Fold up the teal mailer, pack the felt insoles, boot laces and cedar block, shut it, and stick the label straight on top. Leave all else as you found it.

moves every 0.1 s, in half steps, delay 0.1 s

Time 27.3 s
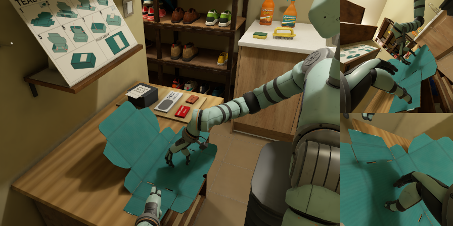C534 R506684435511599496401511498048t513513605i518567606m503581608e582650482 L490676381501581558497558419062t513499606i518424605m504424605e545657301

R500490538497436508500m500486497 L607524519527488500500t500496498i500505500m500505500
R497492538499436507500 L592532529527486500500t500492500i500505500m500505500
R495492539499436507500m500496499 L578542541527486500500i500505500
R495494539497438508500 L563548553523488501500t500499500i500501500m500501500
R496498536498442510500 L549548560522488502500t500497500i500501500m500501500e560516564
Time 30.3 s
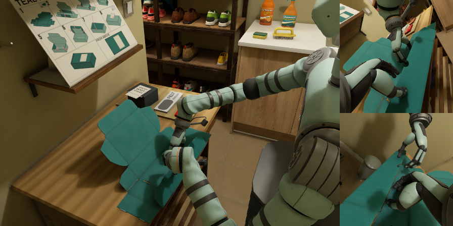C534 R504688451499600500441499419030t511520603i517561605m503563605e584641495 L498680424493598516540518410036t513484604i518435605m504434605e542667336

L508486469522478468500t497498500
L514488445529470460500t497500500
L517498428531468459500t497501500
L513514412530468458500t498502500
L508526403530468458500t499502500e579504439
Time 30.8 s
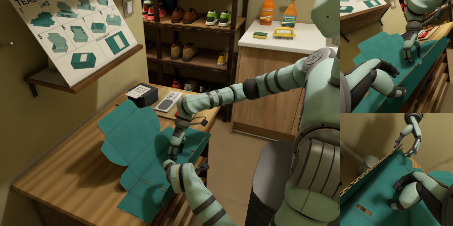C534 R504688451499600499441499419030t511519603i518562605m503563605e584641495 L501679409519589542569518430036t511483604i518435605m504434605e556671325

L501528414525472465500t501503500e567498452
L493524434518480475500t502503500e541496465
L478506466511488486500
L464488496
L457478522
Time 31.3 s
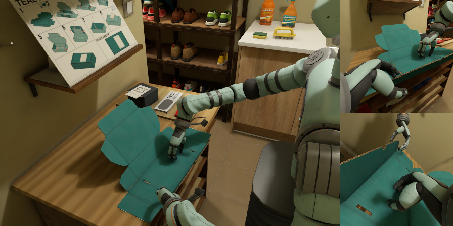C534 R504688451499600500441499419030t511519603i518562605m503563605e585641495 L497682395528576558583511445039t512487604i518435605m504434605e562670318

L459478537
L471482549
L487486557
L501492558500500500500t502498500e490506546
L513498556t504496500
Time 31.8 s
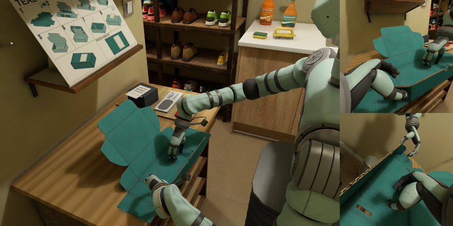C534 R504688451500600500441499419030t511519603i518561605m503563605e585641495 L490678406528577558583511445044t509491604i518435605m504434605e553670325

L523502549t506494501
L527506540t507490501e515506517
L519504524t506489500e508502503
L506502508t505489500e501500497
L474494484t504489499e473490478
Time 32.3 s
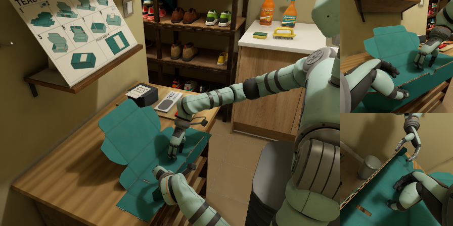C534 R504688451499600500441499419031t511518603i517561605m503564605e584641495 L495679415528577557583511445044t513491605i518435605m504434605e554671331

L437484461t503489499
L417480448497500495500t500490499
L409484446494500489500t498491499
L406494450491500482500t497491499
L406500454487498475500
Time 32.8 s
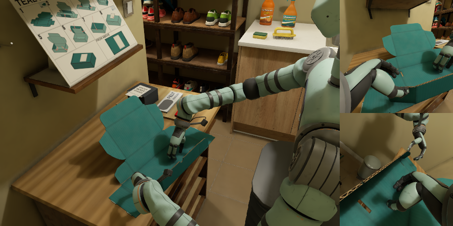C534 R504688451499600500441499419033t511518604i517563605m503564605e585641495 L477676405533576555583504444040t516487605i518435605m504434605e540664325

L403504465486498469500t497492499
L406508479485500467500t498501500
L427514506486500473500t499506501
L455520539487498480500t499507501
L494520562492498488500
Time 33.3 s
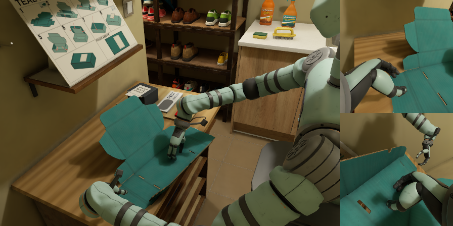C534 R504688451499600500441499419033t511517604i517563605m503564605e585641495 L453680402555570545579473446037t513484605i518435605m504434605e513645336

L528516567t500503500
L552502539501500506500e535538498
L569488498505500513500e557554457
L570480484511500526500
L565478491516500535500
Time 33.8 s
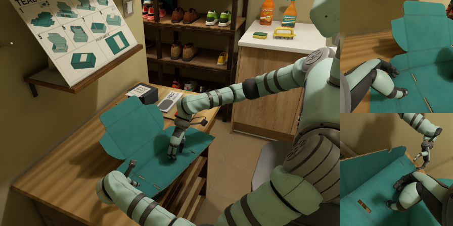C534 R504688451499600500441499419033t511518604i517563605m503564605e585641495 L465681409551573547581478446040t513487605i518435605m504434605e519652336

L562482506520502539500
L557488522520502539500
L547494534514500527500
L536500542
L521506545
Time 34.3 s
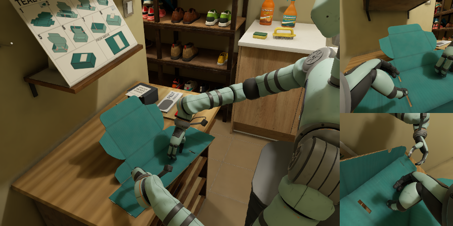C534 R504688451499600500441499419033t511518604i517563605m503564605e585641495 L479678414528577558583511445040t513487605i518435605m504434605e539665329

L512508541e504506534
L504504525e504504525
L502500508
L501498502
hold
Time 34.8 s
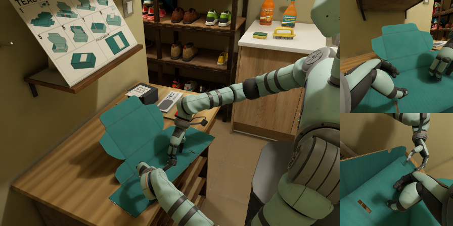C534 R504688451499600500441499419033t511518604i517563605m503564605e585641495 L481679421528576558583511445040t513487605i518435605m504434605e540666335

hold
hold
L502498499
L502496499
L502496499
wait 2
R505518502 L482488464500510500500
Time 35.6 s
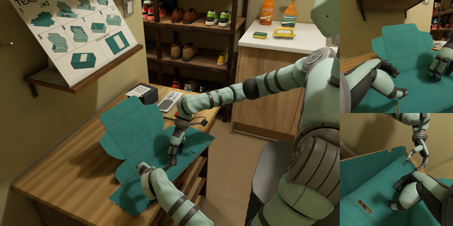C534 R504688451499600500441499419033t511518604i517563605m503564605e585641495 L481679421528576558583511445040t513487605i518435605m504434605e541666335

L463478429500518500500
R504518500 L457474417500522500500
L461476416500522500500e461468455
L476484420500518500500
L499494424500512500500
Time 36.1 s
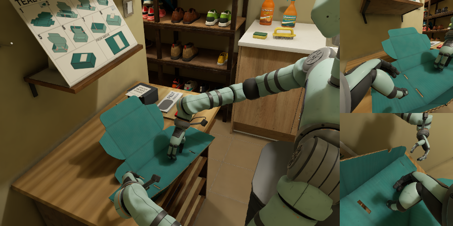C534 R504688451499600500441499419033t511517604i517562605m503563605e584641495 L472674402538576552572511432040t513487605i518435605m504434605e531659324

L528508429500508500500
L548520441
L548524480
L540524520
L532526549e520522530
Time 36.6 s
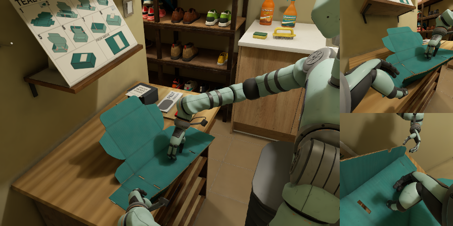C534 R504688451499600500441499419033t511517604i517562605m503563605e584641495 L481678389540576551569512428040t513487605i518435605m504434605e539660312

L522520560e510520542
L498502548
L475488533
L467482535
L471480544
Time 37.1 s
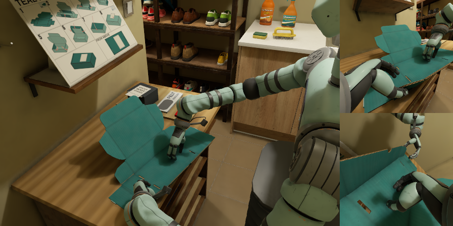C534 R504688451499600500441499419033t511517604i517562605m503563605e584641495 L480680402540576551569511428041t513488605i518435605m504434605e536662322

L486482555
L499486559t500498500
L515494555
L525500548t501497500
L530504536e518516522
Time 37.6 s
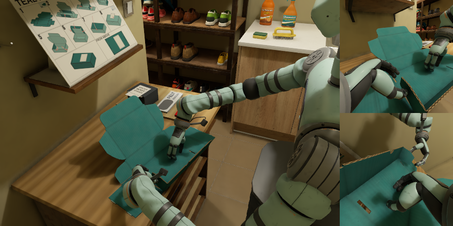C534 R504688451500600500441499419033t511517604i517562605m503563605e584641495 L480678415540576550569511428041t512488605i518435605m504434605e532661329

L532506526
L521504514t501498500
Lt501499500
hold
hold
R505516502 L478492491t501501500
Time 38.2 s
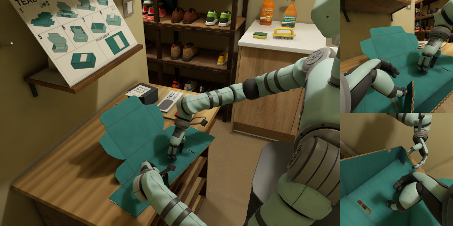C534 R504688451499600500441499419033t511517604i517563605m503564605e584641495 L485679420540576551569512428038t513485605i518435605m504434605e536664332

R505506502 L454486481
R506472503502502499500 L446484478498500501500t501502500
R508434507502508499500i500502500 L448484478496498502500t500501500
R517430525498528496500t501498500m500501500 L452484477490498503500
R529450543497552495500 L454486477483498507500
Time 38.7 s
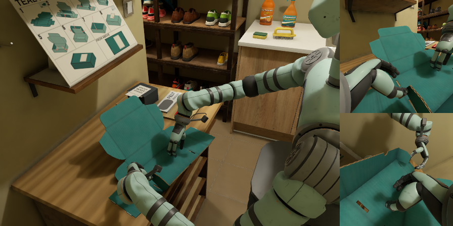C534 R504681452500600500439500421037t512515604i518564605m503565605e585638498 L474677415540577550569511428040t513487605i518435605m504434605e528659332

R534470561498570492500 L455490478476496510500
R536484569497580490500e556494534 L453494479470494511500
R532490571497584490500e551500525 L451498480464494512500
R528490571497584490500 L451500480459492512500
R525492570497586490500 L454504485459492512500
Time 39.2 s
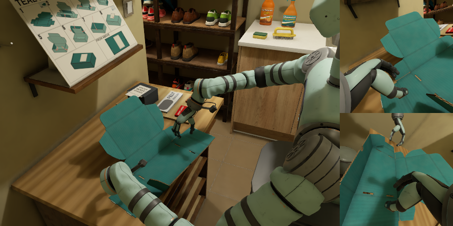C534 R513674468506600495403505475039t513513604i517565605m503566605e599634509 L460675409531590530571499430040t513487604i518435605m504434605e517650333

R522496572496586488500 L459510494461494511500
R509508570496576488500 L468520503466496509500
R497522564496564488500 L479526511472498503500
R491538552494550489500 L488528511480498501500
R486548539494534489500 L496528509488500502500
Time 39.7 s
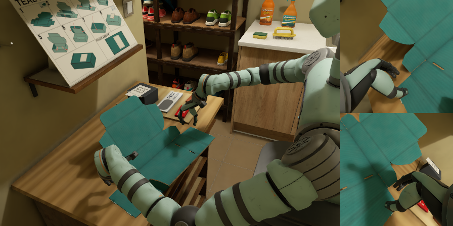C534 R517675487509598485412515546039t513513604i517565605m503566605e603633511 L449681408523597499575482436040t513487604i518435605m504434605e509641342

R491552518496518493500 L502528504495500503500
R499546503 L506524499
R510526493 L515512490
R514508488 L525502483500500500500
R506504490500500500500 L530500475
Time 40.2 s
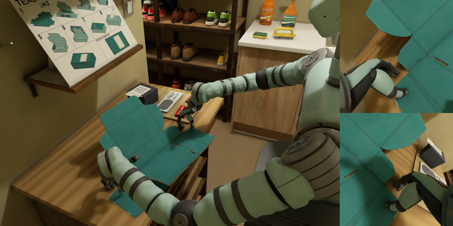C534 R516687492511597480422521559039t513513604i517565605m503565605e602637508 L449687408521598494575480438039t513487604i518435605m504435605e510642345

R495502494 L530500471
R490502494 L533500467
R492502493 L537500467
R490500494500500500500i501502501m501503502 L538500465
R486500494m501504502 L537500467m499500501e525520467
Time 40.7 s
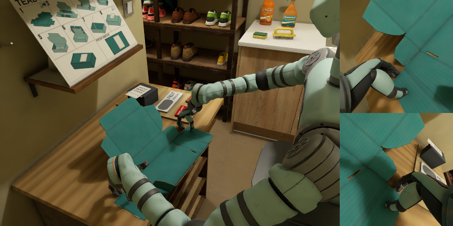C534 R515687491511598481422520560037t513513604i517564605m503563604e601638507 L457687401521598494576480438040t513487604i518435605m504434605e515648334

R488502495 L531500473
R491498496i501503500m501505501 L524498481
R490482498m501506501 L510482493
R492462497500494500500i500502500m500506501 L497464499501500497500
R501452477505464504500i499500500m499500500 L488468504507496492500m501500500
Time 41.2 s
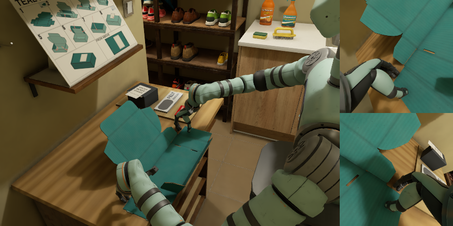C534 R512686490511598481422520560040t513513604i518566605m504567606e597637506 L464686395521598494576480438040t513487605i518435605m503434606e519651327

R510452454509430509500i499499500 L487484505513492486500
R515456443510414511500m500497499 L486490503517490485500
R513460437510412511500i500499500 L484492504519490484500
R504474435507416510500m500499500 L484494504519490484500
R496490432503420510500 L484494504517490485500
